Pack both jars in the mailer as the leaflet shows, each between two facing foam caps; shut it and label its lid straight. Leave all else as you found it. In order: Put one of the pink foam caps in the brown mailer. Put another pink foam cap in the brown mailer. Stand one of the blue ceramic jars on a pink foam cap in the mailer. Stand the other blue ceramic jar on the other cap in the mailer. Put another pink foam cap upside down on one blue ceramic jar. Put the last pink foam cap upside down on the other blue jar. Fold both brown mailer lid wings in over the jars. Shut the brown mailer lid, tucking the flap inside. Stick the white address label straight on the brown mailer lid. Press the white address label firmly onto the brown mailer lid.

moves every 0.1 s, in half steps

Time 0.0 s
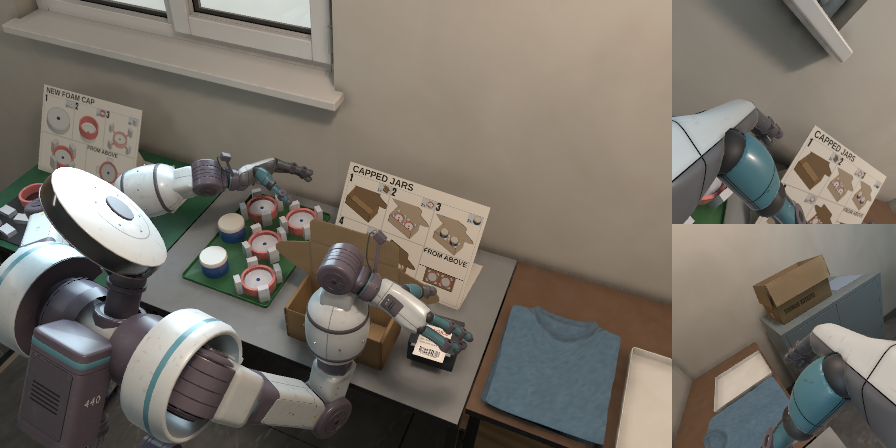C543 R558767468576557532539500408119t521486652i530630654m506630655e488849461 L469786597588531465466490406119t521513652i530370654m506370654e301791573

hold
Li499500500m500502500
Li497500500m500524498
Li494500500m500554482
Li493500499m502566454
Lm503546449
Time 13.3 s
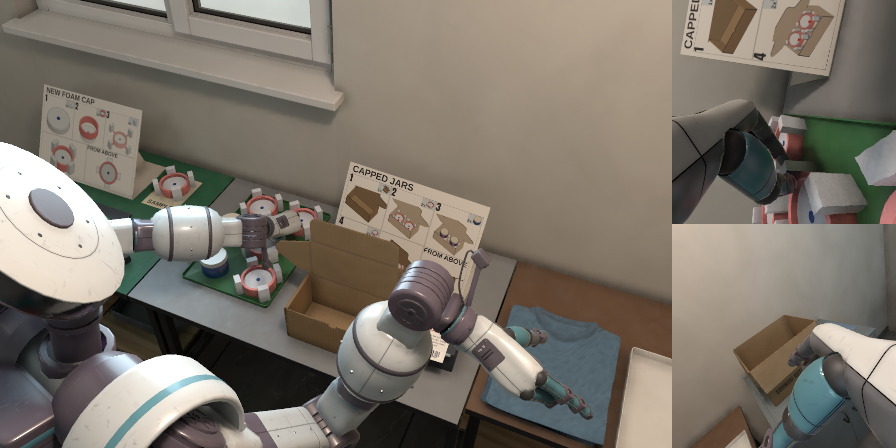C543 R588711394579557521525500403083t521486652i522625654m508554593e492787409 L454831598474576559415511449004t521459653i524424655m508446593e344756513

Lt500496499i500504499m500501496
Lt501495499i501504499
Lm500500496
L500494500m500500496
L500482500i500504499m500500496
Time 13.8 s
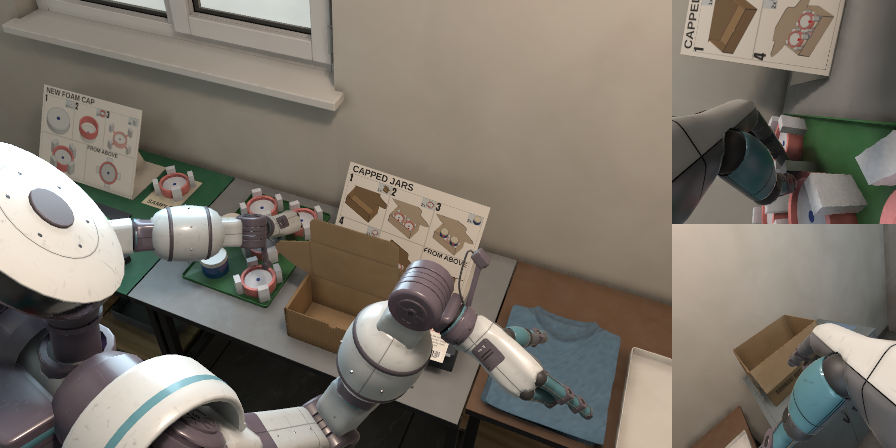C543 R588711394579557521525500403083t521486652i522625654m508554593e492787409 L454831598474576559415511449003t522459653i524425655m509446587e343756513

L500472500m500500497
L500468500
L500476500m500499498
hold
hold
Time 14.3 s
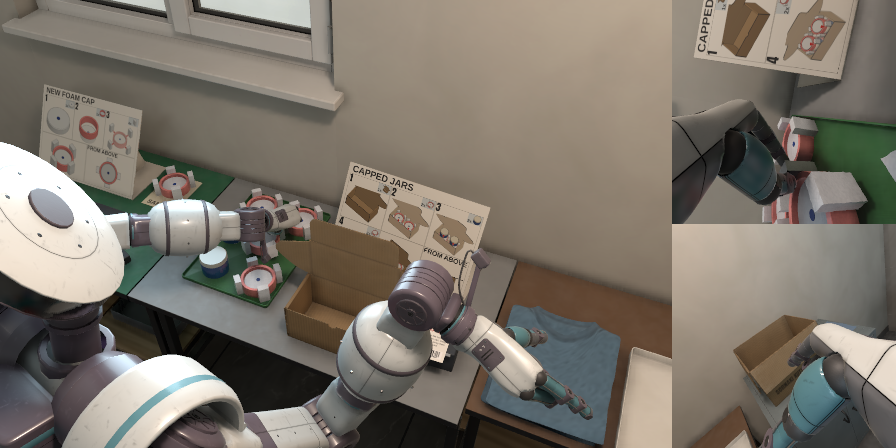C543 R588711393579557521525500403083t521486652i522625654m508554593e492787409 L454825598474576559415511449003t522459653i524425655m509445584e342754514

L502500500
hold
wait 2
L500484500
L500468500e494480510
L500446498
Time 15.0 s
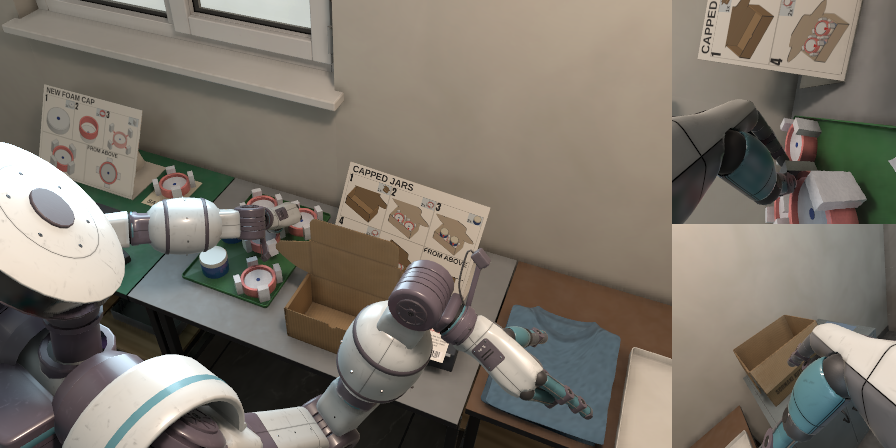C543 R588711394579557521525500403083t521486652i522625654m508554593e493787409 L454822598474576559415511449003t522459653i524425655m509445583e341752515

L498436490
L494430468498500500500
L491426446498502500500
L485428426498504500500
L481432414498506502500e448464501
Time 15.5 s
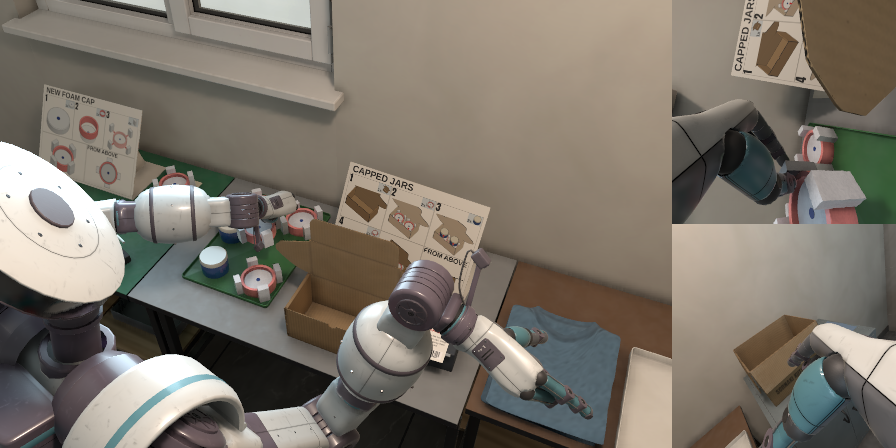C543 R588711394579557521525500403083t521486652i522625654m508554593e492787409 L453804588475577559414511450003t522458653i524426655m509445583e333746516

L479438408496508502500
L479442406496510500500
L481450402496512500500
L483456398498512500500
L493464394498514500500e468480494
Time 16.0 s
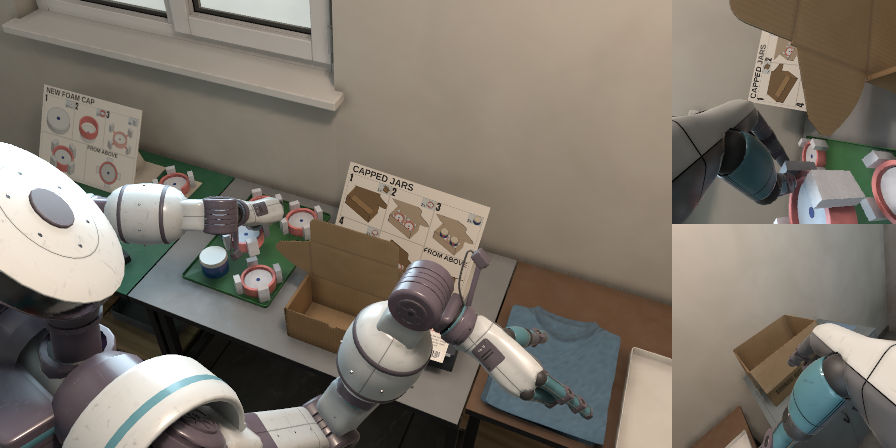C543 R588711394579557521525500403083t521486652i522625654m508554593e492787409 L448790564481578560410511458003t522458653i524426655m509445583e320738515

L503472392498516500500e480486496
L519480392498516500500e502502498
L537490396500514500500e524522502
L559500405500510500500e554540507
L575506417500508502500e578550509
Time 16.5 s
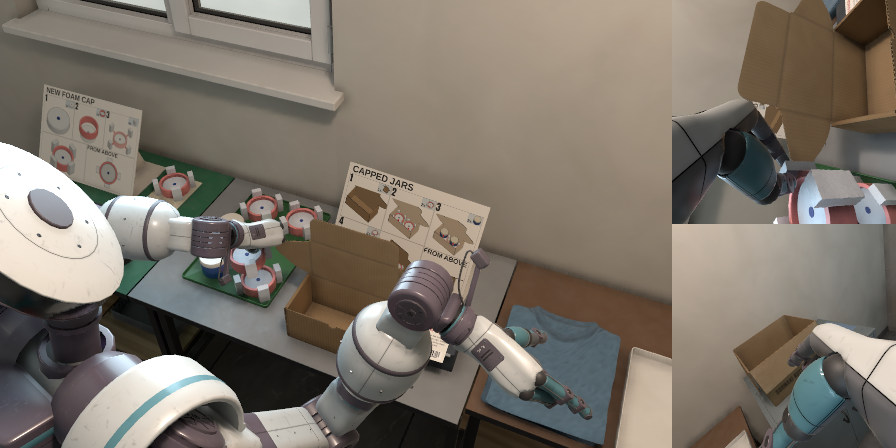C543 R588711393579557521525500403083t521486652i522625654m508554593e492787409 L455786538490578562405512470002t522458653i524426655m509445583e322740515

L589508431t500495499e598556507
L595514441e610560505
L601518449502498500500e618558502
L605518457502496500500e622554496
L606516465502494500500e624546490
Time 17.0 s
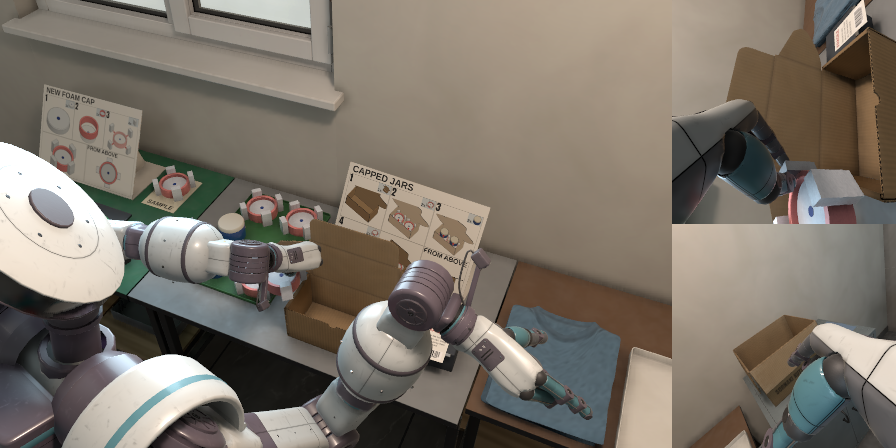C543 R588711394579557521525500403083t521486652i522625654m508554593e492787409 L479789523490577563405511471002t522458653i524426655m509445583e350755515

L602522469502494500500e618540486
L590524477502494500500
L576520485502494500500
L554520491
L532520494500498500500
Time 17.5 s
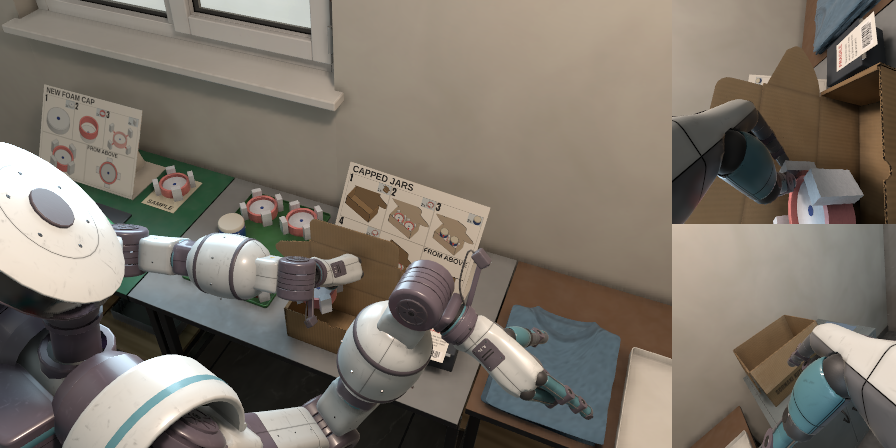C543 R588711394579557521525500403083t521486652i522625654m508554593e492787409 L500794518485577563407511465002t522458653i524426655m509445583e375763511

L514512498
L504504500
hold
hold
hold
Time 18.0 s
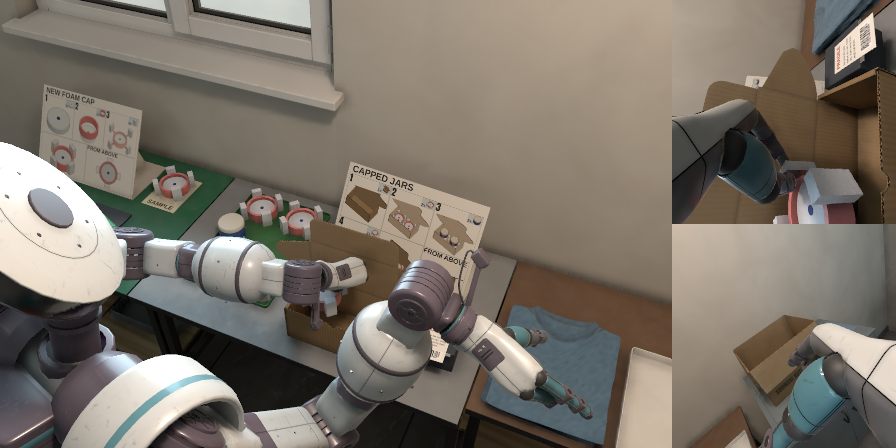C543 R588711394579557521525500403083t521486652i522625654m508554593e492787409 L502796518485577562407511465002t522457653i524426655m509445583e376764510

L504510508
L506520516502502500500
L506532520
L504536516e494504498
L502540508e496506496
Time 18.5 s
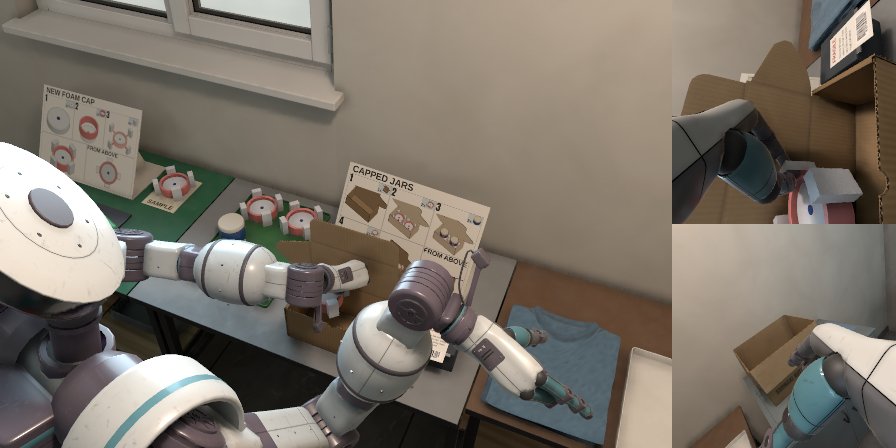C543 R588711394579557521525500403083t521486652i522625654m508554593e492787409 L503802521486576563407511466002t522457653i524426655m509445583e376764510

L500542502
L494548498
L492554500
L492558500
L496560500e492516488
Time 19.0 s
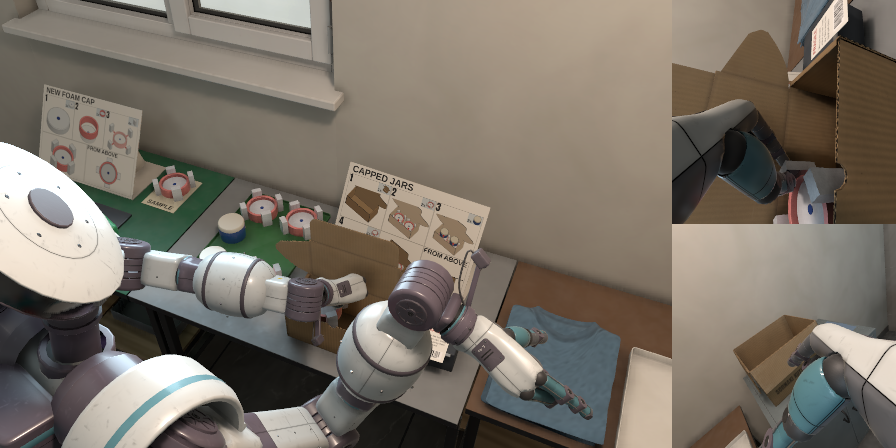C543 R588711394579557521525500403083t521486652i522625654m508554593e492787409 L502815521486576563407511466001t522457653i524426655m509445583e374769507

L498564500e494516488
L500562502e496516486
L500556500e498516486
L500542500
L500534500
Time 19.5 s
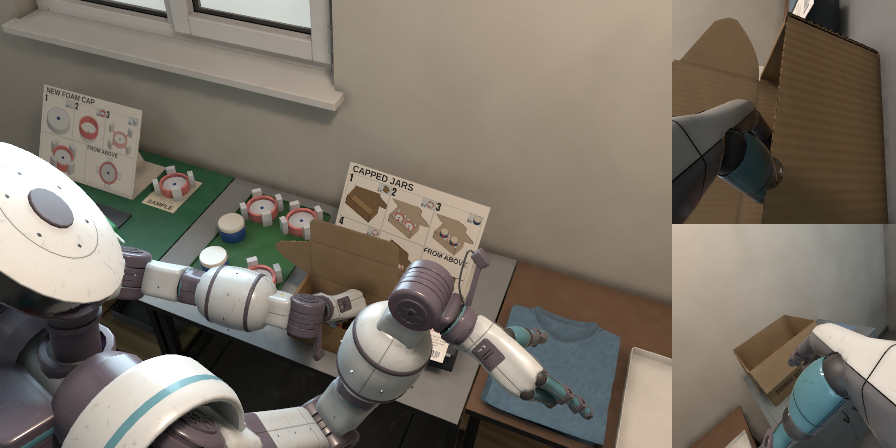C543 R588711394579557521525500403083t521486652i522625654m508554593e492787409 L502829521486576563407511466001t522457653i524426655m509445583e373772504

L500528500
L500516498
Lt500497499
Lt500499500i500501500
Lt501501500i500499500
hold
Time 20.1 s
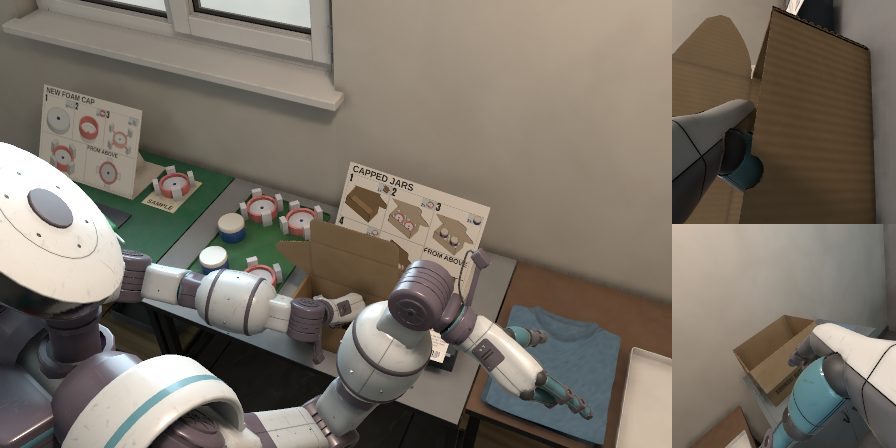C543 R588711394579557521525500403083t521486652i522625654m508554593e492787409 L502832521486576563407511466002t521458653i524425655m509445583e373774502

Lt501501500i500499500
Lt501502500i500499500
Lt500503500i499497500
Lt500505500i499495500m500500503
hold
Lt500503500i500498500
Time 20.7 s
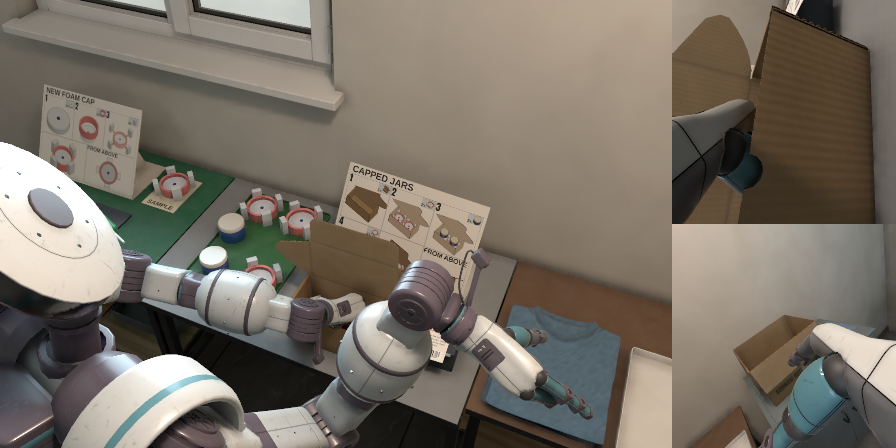C543 R588711394579557521525500403083t521486652i522625654m508554593e492787409 L502832521486576563407511466011t522464653i523419655m509445586e373774502

Lm500500503
L500488500
L500472500t500501500m500500503
L500456500m500500503
L500448500e500482516
L500432500m500500503e502476522
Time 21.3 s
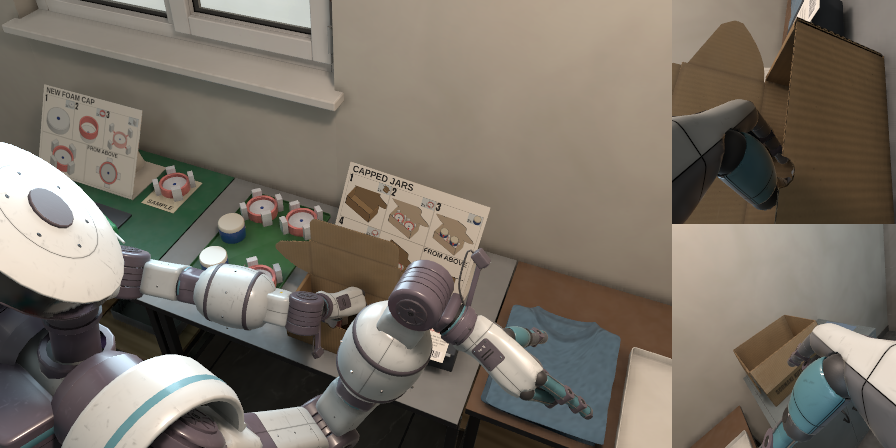C543 R588711394579557521525500403083t521486652i522625654m508554593e492787409 L501824521486576563407511466012t521465653i523419655m509446591e373772504

L500418500e504472524
L498414496e504472522
L496418492e504476518
L496438490e504482512
L496458492e504488508
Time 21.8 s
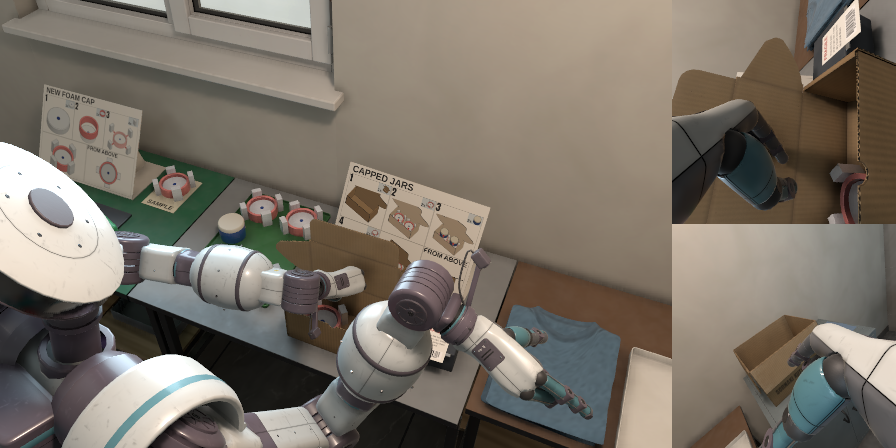C543 R588711394579557521525500403083t521486652i522625654m508554593e492787409 L501805520486576563406511466012t521465653i523419655m509446593e373765509

L498478496
hold
hold
hold
hold
L498486494t500502500i500498500
